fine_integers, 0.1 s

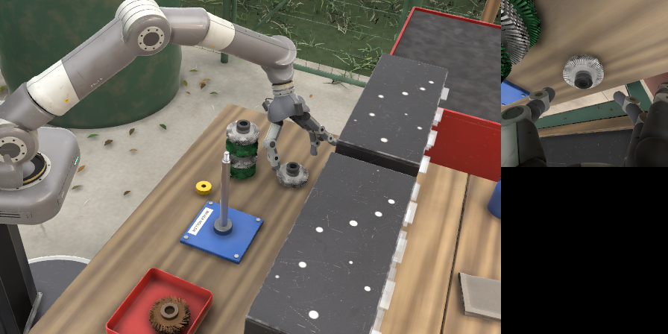R 738 205 78, 25 -37 -89, 83 56 0, 108, tips 0 -67 176, 30 125 157, 0 65 178, -30 119 162. Camera 562 -985 1012, 4 77 -64, 100 1 7
73758,20467,7815,12707,23937,-3034,10818,0,-6663,17606,3034,12460,15713,0,6485,17802,-3034,11888,16204

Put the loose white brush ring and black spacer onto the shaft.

73762,20477,6098,12814,23887,-3062,10793,0,-6715,17587,3034,12401,15768,0,6493,17796,-3034,12440,15647
